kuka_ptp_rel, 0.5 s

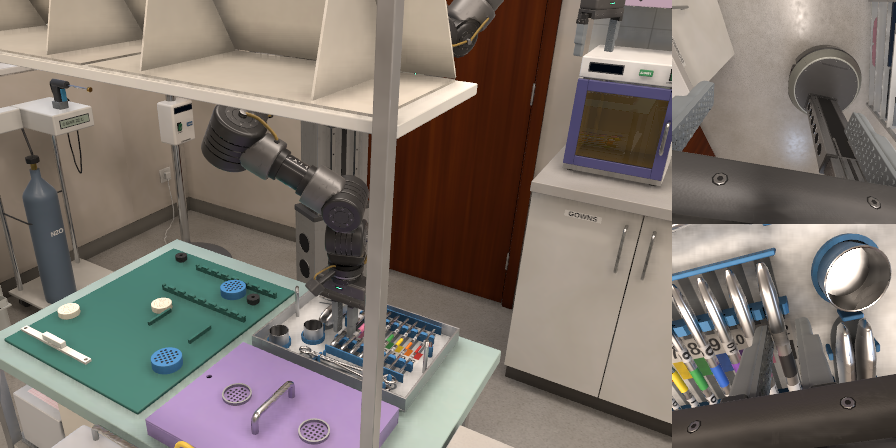R joints 73 47 -105 94 -63 -13 21, 472 -363 33, 0 0 -100, -91 -41 0, 20. L joints -12 140 26 114 -72 46 139, 398 412 510, 0 0 -100, 0 -100 0, 110. Torso joints 929. Base. Camera 1315 -956 760, -75 50 -43, 55 83 1

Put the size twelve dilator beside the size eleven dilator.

R: PTP_REL {A1 0.01, A2 0.12, A3 0.01, A4 0.25, A5 -0.01, A6 -0.11, A7 0.10}
R: GRIP(15.8)
L: PTP_REL {A1 0.21, A2 -0.08, A3 0.02, A4 0.20, A5 -0.06, A6 0.01, A7 0.09}
